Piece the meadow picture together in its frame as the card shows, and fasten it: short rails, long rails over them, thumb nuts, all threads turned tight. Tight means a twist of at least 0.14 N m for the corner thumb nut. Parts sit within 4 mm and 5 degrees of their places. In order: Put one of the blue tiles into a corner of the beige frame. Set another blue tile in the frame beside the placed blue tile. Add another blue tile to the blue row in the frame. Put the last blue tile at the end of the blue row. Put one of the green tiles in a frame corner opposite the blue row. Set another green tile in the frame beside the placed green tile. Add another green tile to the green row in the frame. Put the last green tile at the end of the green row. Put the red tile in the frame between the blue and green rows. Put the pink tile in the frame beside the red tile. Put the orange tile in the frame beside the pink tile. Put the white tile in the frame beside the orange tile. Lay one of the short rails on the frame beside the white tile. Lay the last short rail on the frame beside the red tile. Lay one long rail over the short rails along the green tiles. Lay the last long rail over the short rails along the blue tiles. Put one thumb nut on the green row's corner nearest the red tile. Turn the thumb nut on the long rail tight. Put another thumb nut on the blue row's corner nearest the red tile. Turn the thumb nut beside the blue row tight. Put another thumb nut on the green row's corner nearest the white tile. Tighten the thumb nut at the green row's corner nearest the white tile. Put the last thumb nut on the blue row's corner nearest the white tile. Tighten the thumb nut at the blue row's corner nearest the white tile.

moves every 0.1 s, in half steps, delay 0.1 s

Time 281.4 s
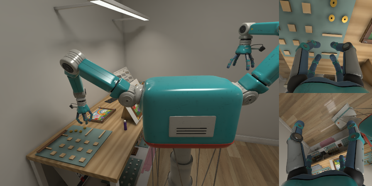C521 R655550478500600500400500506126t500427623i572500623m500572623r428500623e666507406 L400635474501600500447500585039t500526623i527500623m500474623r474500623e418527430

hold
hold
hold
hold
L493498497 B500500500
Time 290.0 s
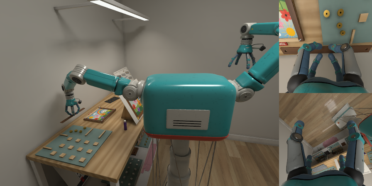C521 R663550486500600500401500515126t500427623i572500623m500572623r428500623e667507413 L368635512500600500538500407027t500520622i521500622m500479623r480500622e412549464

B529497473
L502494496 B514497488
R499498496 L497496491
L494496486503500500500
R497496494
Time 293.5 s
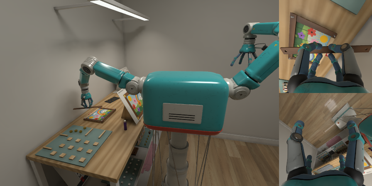C521 R668550488500600500403500524126t500427623i572500623m500572623r428500623e666507416 L385636536500600500429500430027t500519622i521500622m500479623r480500622e420541487

L507504507500590500500
L506504509499590499500
L504506510499588499500
L503504511500586500500
L501504513500582500500
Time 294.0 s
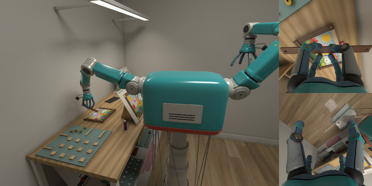C521 R668550488500600500403500524126t500427623i572500623m500572623r428500623e666507416 L386638538500600500400500505027t500519622i521500622m500479623r480500622e419543488

L501504513500580500500
L500504511501574499500
L498504513501568499500
L498504513500560500500
L498504513500554500500
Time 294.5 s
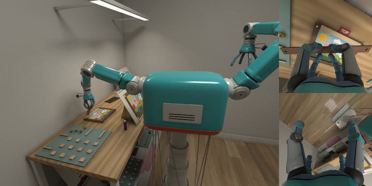C521 R668550488500600500403500524126t500427623i572500623m500572623r428500623e666507416 L387640542500600500428500569027t500519622i521500622m500479623r480500622e418547489

L498504513500542500500
L498504513500530500500
L497504511500516500500
L496504513
L497504514500500500500
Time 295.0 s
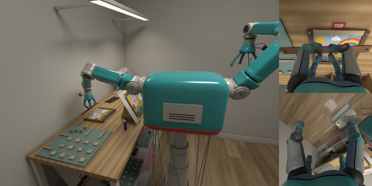C521 R668550488500600500403500524126t500427623i572500623m500572623r428500623e666507416 L386641545500600500456500590027t500519622i521500622m500479623r480500622e417552490

L498504513
L498504513
L497504511
L497504511
L496504513
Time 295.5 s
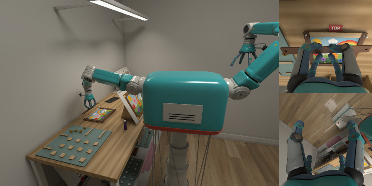C521 R668550488500600500403500524126t500427623i572500623m500572623r428500623e666507416 L386643549500600500456500590027t500519622i521500622m500479623r480500622e416556492

L498506513
L497506511
L498506510
L498504510
L498504510
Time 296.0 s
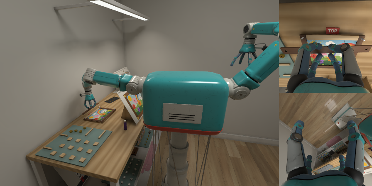C521 R668550488500600500403500524126t500427623i572500623m500572623r428500623e666507416 L385645552500600500456500590027t500519622i521500622m500479623r480500622e416561494

L497504508
L497504508
L497506508
L498506507
L498504507
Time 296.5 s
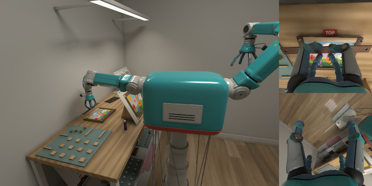C521 R668550488500600500403500524126t500427623i572500623m500572623r428500623e666507416 L384647555500600500456500590027t500519622i521500622m500479623r480500622e416565496

L498504507
L498504507
L499506504
L499506504
L499504504
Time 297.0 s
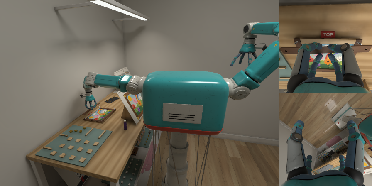C521 R668550488500600500403500524126t500427623i572500623m500572623r428500623e666507416 L384649557500600500456500590027t500519622i521500622m500479623r480500622e417568498

L499504504
L500504503
L500504503
L499504501
L500504500
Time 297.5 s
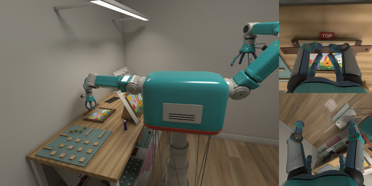C521 R668550488500600500403500524126t500427623i572500623m500572623r428500623e666507416 L384651558500600500456500590027t500519622i521500622m500479623r480500622e417571499

L500504500
L500504500
L500504500
L500502500
L500502500
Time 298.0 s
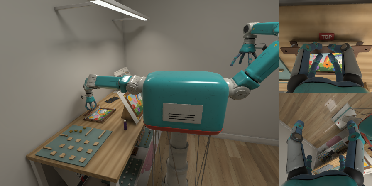C521 R668550488500600500403500524126t500427623i572500623m500572623r428500623e666507416 L384652558500600500456500590027t500519622i521500622m500479623r480500622e417572500

hold
L500500500
L499500499
hold
hold
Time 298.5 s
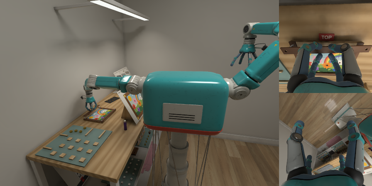C521 R668550488500600500403500524126t500427623i572500623m500572623r428500623e666507416 L384653558500600500456500590027t500519622i521500622m500479623r480500622e418573500

hold
hold
hold
L500498500
hold
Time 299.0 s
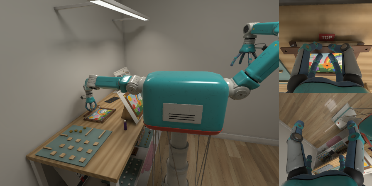C521 R668550488500600500403500524126t500427623i572500623m500572623r428500623e666507416 L384653558500600500456500590027t500519622i521500622m500479623r480500622e418573500

hold
hold
hold
L501500499501502499500
L503502500501504499500
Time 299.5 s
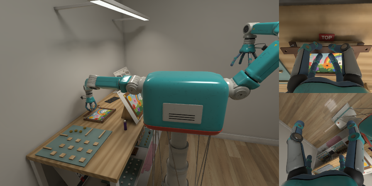C521 R668550488500600500403500524126t500427623i572500623m500572623r428500623e666507416 L384653558500600500456500590027t500519622i521500622m500479623r480500622e418573500

L503502500503506500500
L503504500
L500500500501502499500
hold
L500498500
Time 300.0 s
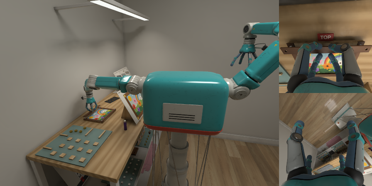C521 R668550488500600500403500524126t500427623i572500623m500572623r428500623e666507416 L384655559501600502459499591027t500519622i521500622m500479623r480500622e417573500

hold
hold
hold
L500500497499500501500
L501502499
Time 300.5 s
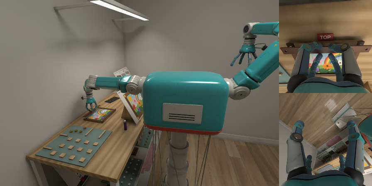C521 R668550488500600500403500524126t500427623i572500623m500572623r428500623e666507416 L384655559501600502459499591027t500519622i521500622m500479623r480500622e417573500

L501502499
L500504500
L500506500
L500508500
L499510499
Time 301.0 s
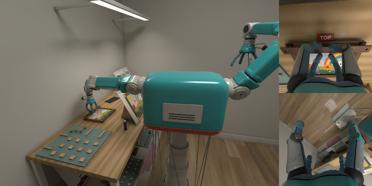C521 R668550488500600500403500524126t500427623i572500623m500572623r428500623e666507416 L384656559500600501459499591027t500519622i521500622m500479623r480500622e418574500

L500510497
L501510499
L500508500
L500506500
L500502500
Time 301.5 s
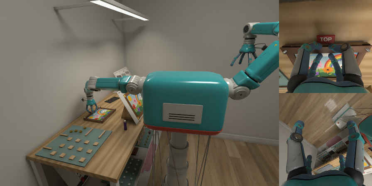C521 R668550488500600500403500524126t500427623i572500623m500572623r428500623e666507416 L384659558500600501459499591027t500519622i521500622m500479623r480500622e418576501

hold
hold
hold
Lt500499499i496500498m500505498r504500498
Lt500503501i501500500m500499500r498500500
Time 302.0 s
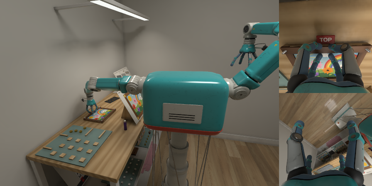C521 R668550488500600500403500524126t500427623i572500623m500572623r428500623e666507416 L384660559500600501459499591027t500520622i521500622m500479623r480500622e418577501

Lt500506501i505500501m500495501r494500501
Lt500507502i506500501m500494501r493500502
Lt500507501i506500501m500494501r494500501
Lt500503500i503500500m500497500
Lr499500500
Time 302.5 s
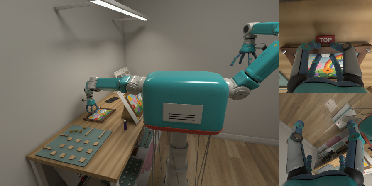C521 R668550488500600500403500524126t500427623i572500623m500572623r428500623e666507416 L384660559500600501459499591038t500526623i525500623m500475623r474500623e418577501

Lt500499500
hold
hold
L501480499
L503460497
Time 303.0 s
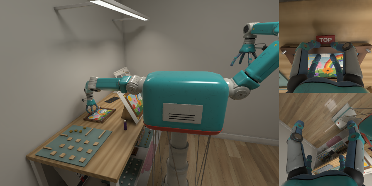C521 R668550488500600500403500524126t500427623i572500623m500572623r428500623e666507416 L384660559500600501459499591040t500527623i527500623m500473623r473500623e418577501

L509440489
L516426482499500501500
L524420471
L529424466
L514440486499500499500
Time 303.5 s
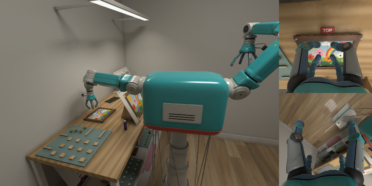C521 R668550488500600500403500524126t500427623i572500623m500572623r428500623e666507416 L388644555499600501459499591040t500526623i527500623m500473623r473500623e416561494

L496462510
L490482515
L494494506
hold
hold
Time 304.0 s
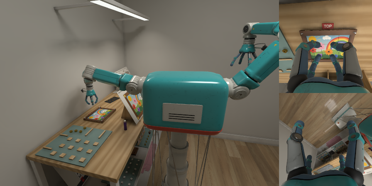C521 R667550489500600500403500524126t500427623i572500623m500572623r428500623e666507416 L388636555500600500459500591040t500526623i527500623m500473623r473500623e417555493

B499500501
B490500508
B476500521
B467499531
R496494484 B467500532
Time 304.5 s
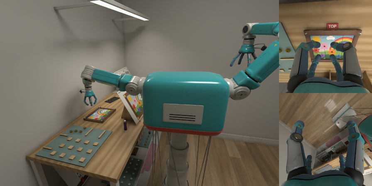C521 R666550488500600500402500522126t500427623i572500623m500572623r428500623e666507414 L385636547500600499457500590040t500526623i527500623m500473623r473500623e415555484

L497498497 B475502526
L501502510
R503500513
L505498509
hold
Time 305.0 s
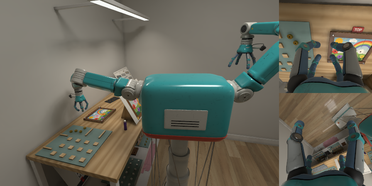C521 R660550484500600500401500515126t500427623i572500623m500572623r428500623e665507411 L376636525500600500451500587040t500526623i527500623m500473623r473500623e410555466

hold
hold
R501500504
hold
hold
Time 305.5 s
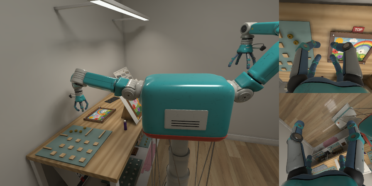C521 R660550484500600500401500515126t500427623i572500623m500572623r428500623e666507411 L376635524500600500451500587040t500526623i527500623m500473623r473500623e410555465

hold
L495498481500496500500t500499500i499500500m500501500r502500500
L488498460500490500500t500495498i494500498m500507498r507500498
L481496438500472500500t500497500i497500500m500503500r503500500
L474496421500452500500t500497499i496500499m500504499r504500499
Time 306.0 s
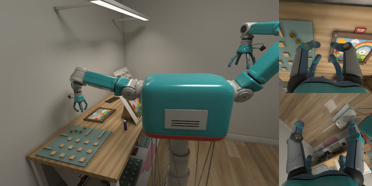C521 R660550484500600500401500515126t500427623i572500623m500572623r428500623e666507412 L375636520500600500448500586037t500525623i526500623m500475623r475500623e410552463

L471498407500436500500t500501501i500500501m500499501r499500501
L469500402500426500500
L468512400500422500500i501500501
L471530407500424500500
L476550429500430500500
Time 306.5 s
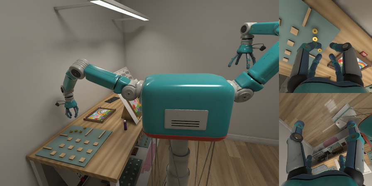C521 R660550484500600500401500515126t500427623i572500623m500572623r428500623e666507412 L367637496500600500409500542034t500524623i523500623m500476623r477500623e413541459

L485564453500440500500
L492560478500462500500
L497544493498482501500
L500522500
L500504500500498500500
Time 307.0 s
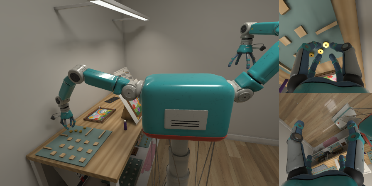C521 R660550484500600500401500515126t500427623i572500623m500572623r428500623e666507412 L364651485500600500400500498034t500524623i524500623m500476623r477500623e410548459

hold
L502498499
hold
hold
hold
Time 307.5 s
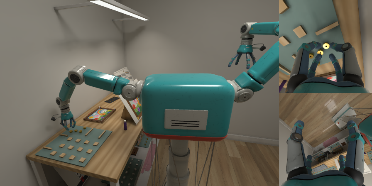C521 R660550483500600500401500515126t500427623i572500623m500572623r428500623e666507411 L364652485500600500400500497034t500524623i524500623m500476623r477500623e410549459

L501508502
L501520504
L502528506
L501530504
L501526502
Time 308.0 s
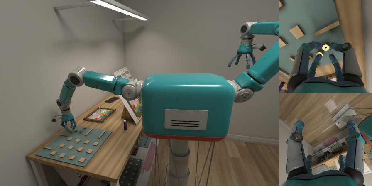C521 R660550483500600500401500515126t500427623i572500623m500572623r428500623e666507411 L364656485500600500400500497034t500524623i524500623m500476623r477500623e409552459

L500518500
L502508499
hold
Lm500495502
Lm500494502
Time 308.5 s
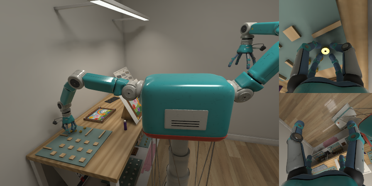C521 R660550483500600500401500515126t500427623i572500623m500572623r428500623e666507411 L364660486500600500400500497030t500524623i524500623m500481621r477500623e408556459

Lt500496500i496500500m500499502r504500500
Lt500495500i495500500m500501502r505500500
Lt500495500i495500500r505500500
Lt500495500i495500500m500502501r506500500
Lt500495500i495500500m500503501r505500500
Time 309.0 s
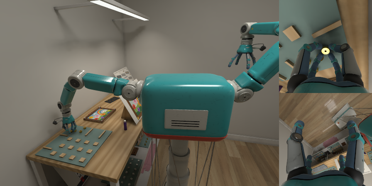C521 R660550483500600500401500515126t500427623i572500623m500572623r428500623e666507411 L364660486500600500400500497023t500520623i520500623m500483622r480500623e408556459

Lt500498499i496500499m500502500r504500499
Lt500495497i492500496m500507497r508500496
Lt500492496i488500494m500512494r513500494
Lt500491496i488500494m500512494r512500494
Li489500495
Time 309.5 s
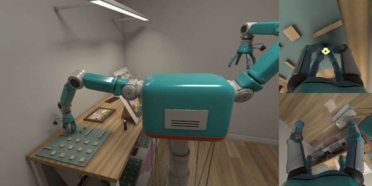C521 R660550483500600500401500515126t500427623i572500623m500572623r428500623e666507411 L364661486500600500400500497016t500516622i515500622m500486622r485500623e408556459

hold
Li490500495
hold
L500496500
L501478502
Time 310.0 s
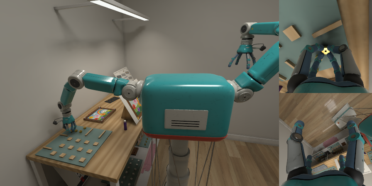C521 R660550483500600500401500515126t500427623i572500623m500572623r428500623e666507411 L364660486500600500400500497015t500515622i515500622m500486622r485500623e408556459

L508454507500498500500
L525436521500488500500t500496499i494500498m500506498r507500497
L544426539500476500500t500498499i496500498m500504498r505500498
L563428552500462500500t500506503i507500504m500493504r493500504
L575436560500452500500t500505503
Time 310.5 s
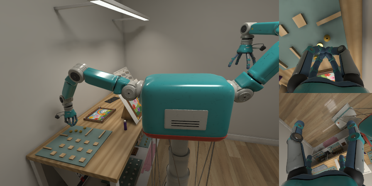C521 R660550483500600500401500515126t500427623i572500623m500572623r428500623e666507411 L369648490500600500401500488003t500509620i508500619m500493619r492500620e412544459

L583450564500444500500
L591460565500438500500i503500502
L597474563500436500500
L597484555500438500500
L561494533499460498500
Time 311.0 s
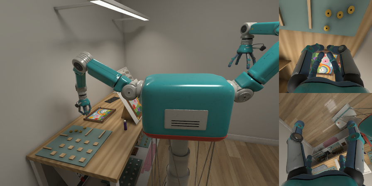C521 R660550483500600500401500515126t500427623i572500623m500572623r428500623e666507411 L393636507499600500420500440014t500514623i515500623m500486623r486500623e419531462

L522498511
hold
L499498498
hold
Lt500502500i501500500m500498500r498500500
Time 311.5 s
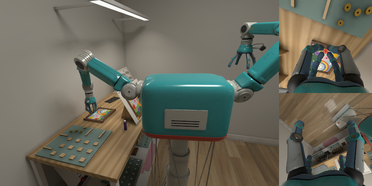C521 R660550483500600500401500515126t500427623i572500623m500572623r428500623e666507411 L400635511500600500431500427014t500514623i515500623m500486623r486500623e420530465

L488498492t500510500i509500500m500490500r491500500
L471498477r491500500
L450496464500496500500t500507500
L432496452500494500500
L419498442500492500500
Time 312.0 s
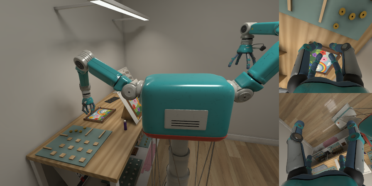C521 R660550483500600500401500515126t500427623i572500623m500572623r428500623e666507411 L395635507500600500432500427032t500523623i522500623m500478623r478500623e420530463

L413500437500490500500
L411508435500490500500
L413520437501490502500
L427542448501490502500
L448562462500492500500
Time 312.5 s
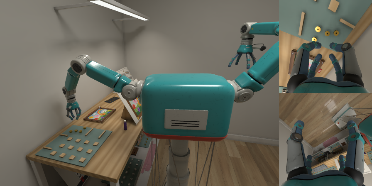C521 R660550483500600500401500515126t500427623i572500623m500572623r428500623e666507411 L372638491500600500439500421034t500524623i523500623m500476623r477500623e416536460

L471562477498494501500
L488552492
L499528498
L502510499
hold
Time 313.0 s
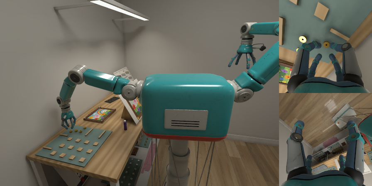C521 R660550483500600500401500515126t500427623i572500623m500572623r428500623e666507411 L364652486500600500442500418034t500524623i523500623m500476623r477500623e410549459

hold
hold
hold
hold
L497510500
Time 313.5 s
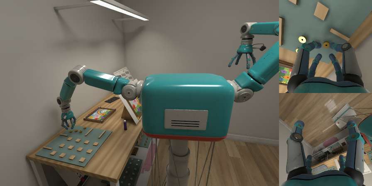C521 R660550483500600500401500515126t500427623i572500623m500572623r428500623e666507411 L364652486500600500442500418034t500524623i523500623m500476623r477500623e410549459

L497522500
L497528500
L497528500
L499524498
L500518500
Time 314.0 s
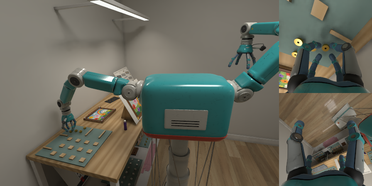C521 R660550483500600500401500515126t500427623i572500623m500572623r428500623e666507411 L364658486500600500442500418034t500524623i523500623m500476623r477500623e409554459

L500510500
hold
hold
hold
Lt500495500i494500500m500505500r505500500
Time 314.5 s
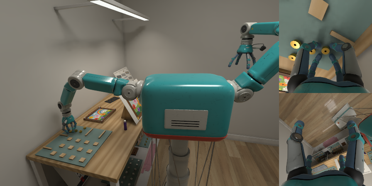C521 R660550483500600500401500515126t500427623i572500623m500572623r428500623e666507411 L364661486500600500442500419034t500524623i523500623m500476623r477500623e408556459

hold
Lt500495500r505500500
Lt500495500i494500500m500505500r505500500
Lt500495500m500505500r505500500
Lt500498500i498500500m500503500r502500500
